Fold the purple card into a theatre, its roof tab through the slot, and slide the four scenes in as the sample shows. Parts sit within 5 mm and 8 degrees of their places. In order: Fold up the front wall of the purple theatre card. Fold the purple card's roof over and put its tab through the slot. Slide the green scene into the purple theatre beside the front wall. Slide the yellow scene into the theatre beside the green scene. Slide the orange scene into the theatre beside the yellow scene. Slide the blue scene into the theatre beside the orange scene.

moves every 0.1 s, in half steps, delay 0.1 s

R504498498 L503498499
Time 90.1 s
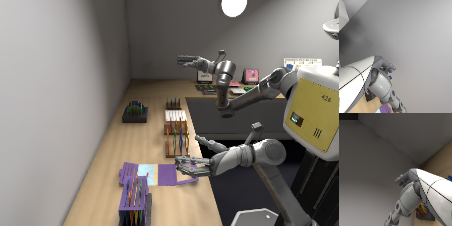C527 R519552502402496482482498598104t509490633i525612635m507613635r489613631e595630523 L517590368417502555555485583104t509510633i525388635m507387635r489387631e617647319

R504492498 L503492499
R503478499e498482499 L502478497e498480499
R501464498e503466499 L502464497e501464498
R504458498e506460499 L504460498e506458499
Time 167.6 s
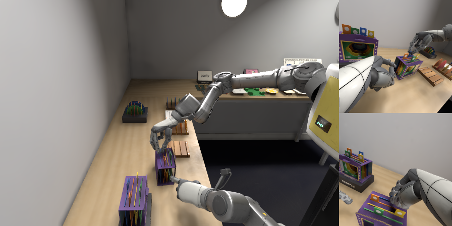C527 R492628415492593465401488492000t517542634i526555636m506556635r489547560e579581504 L521642380512564576599500484000t527415602i531381631m506457570r490460564e593601267

Rt500499500i500499500m500499500
Ri500501500m500501500
Ri500504501
Rt500500499i500502500m500502500
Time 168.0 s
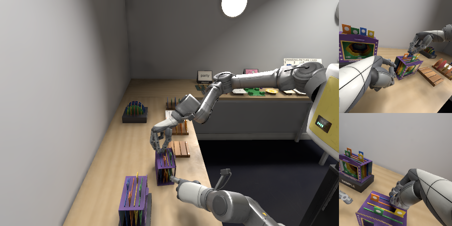C527 R492628415492593465401488492000t517539635i526555636m506556635r489547560e579581504 L521642380512564576599500484000t527415602i531381631m506457570r490460564e593601267

Ri500503500m500502500
Rt499496500i500505500m500505500
Rt499493500i501514500m500507500r500498505
R503498499i502517499m500507500
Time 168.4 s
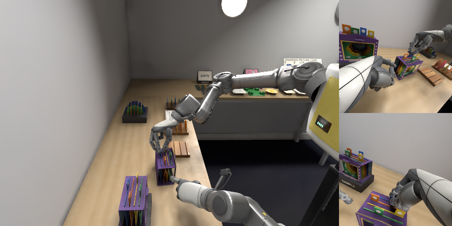C527 R492628415492593465401488492004t516537634i525555636m506560635r489547560e579581504 L521642380512564576599500484000t527415602i531381631m506457570r490460564e593601267

Rt500498500i501511499r500499506
Rt500502500i500502499r500499506
Ri499497500r500499505
Rr500499504
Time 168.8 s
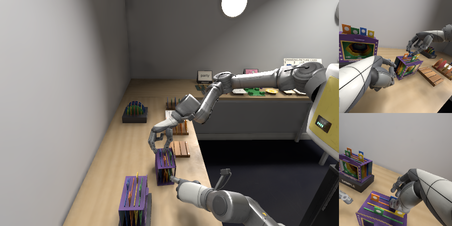C527 R492628415492593465401488492017t516534634i526568635m506566635r489544568e579581504 L521642380512564576599500484000t527415602i531381631m506457570r490460564e593601267

hold
R503494499
R503486499
R503470502
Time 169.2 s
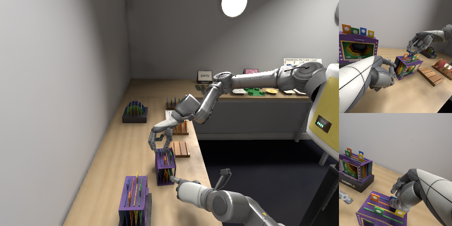C527 R492628415492593465401488492015t516535634i526566635m506566635r489544571e579580504 L521642380512564576599500484000t527415602i531381631m506457570r490460564e593601267

R504454505
R511446519t499496500i500504500m500504500
R522444546t499493500i500507500m500508500
R531448566t499493500i500507500
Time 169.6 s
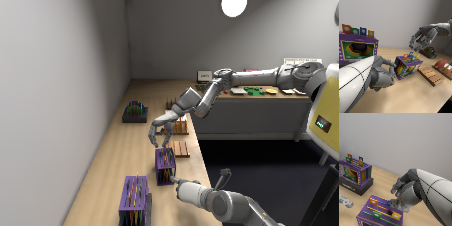C527 R494618418491593465401488492018t516533634i525568635m506568635r489544571e581573509 L521642380512564576599500484000t527415602i531381631m506457570r490460564e593601267

R535456574e544448553
R533464570
R526470558
R520478542
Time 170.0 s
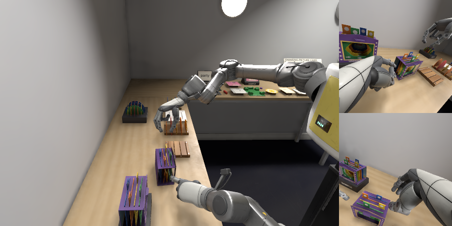C527 R500610431491593465401488493029t515528634i526573635m506574635r489544571e589565518 L522641380512564576599500484000t527415602i531381631m506457570r490460564e593601267

R514484526
R509492516
hold
R503498499
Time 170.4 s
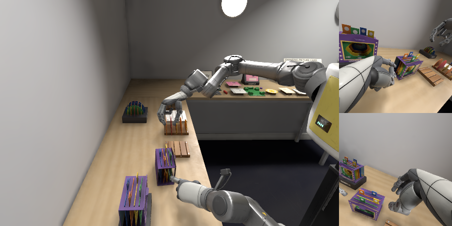C527 R503607438491593465401488492030t515528634i526574635m506574635r489544571e595561523 L521642380512564576599500484000t527415602i531381631m506457570r490460564e593601267

hold
hold
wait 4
L509490494
L518480488
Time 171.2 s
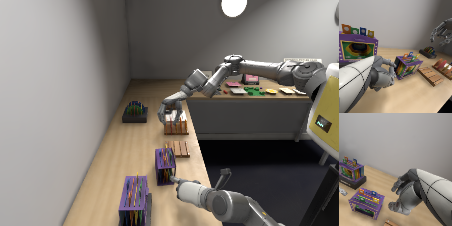C527 R503607438492593465401488492030t515528634i526574635m506574635r489544571e595561523 L522641380512564576599500484000t527415602i531381631m506457570r490460564e593601266

L530466479
R504496498 L542454473
L549448470
L548450472
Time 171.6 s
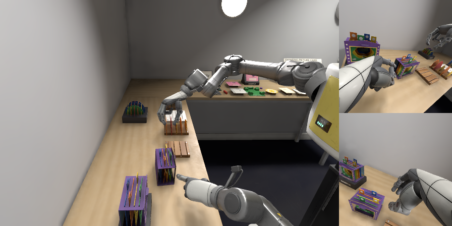C527 R503607438492593465401488492030t515528634i526574635m506574635r489544571e595560523 L530632375512564576599501484000t527415602i531381631m506457570r490460564e598596259

L536462478e513464470
L523476487e503470481
L511488495e498484492
Le497496501
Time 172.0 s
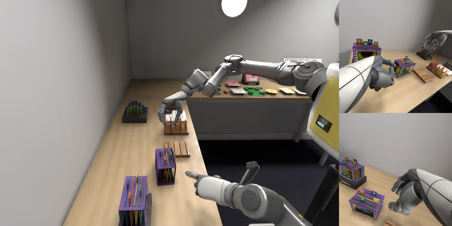C527 R503607438492593465401488492030t515528634i526574635m506574635r489544571e595561523 L535627371512564576599500484000t527415602i531381631m506457570r490460564e601591254

hold
L503498499
hold
hold
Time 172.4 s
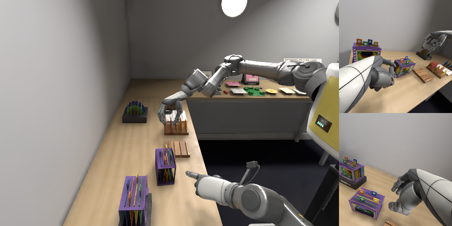C527 R503607438492593465401488492030t515528634i526574635m506574635r489544571e595560523 L535627371512564576599500484000t527415602i531381631m506457570r490460564e601591254

hold
hold
hold
hold
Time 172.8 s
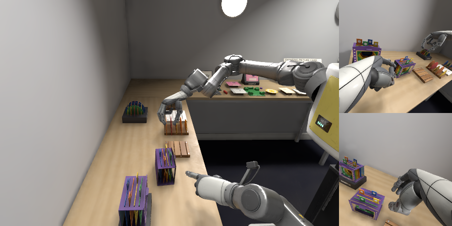C527 R503607438492593465401488492030t515528634i526574635m506574635r489544571e595560523 L535627371512564576599500484000t527415602i531381631m506457570r490460564e601591254

hold
hold
hold
hold
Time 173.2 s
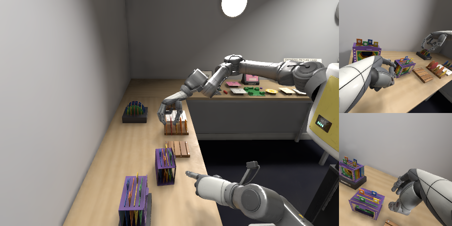C527 R503607438492593465401488492030t515528634i526574635m506574635r489544571e595560523 L535627371512564576599500484000t527415602i531381631m506457570r490460564e601591254

done
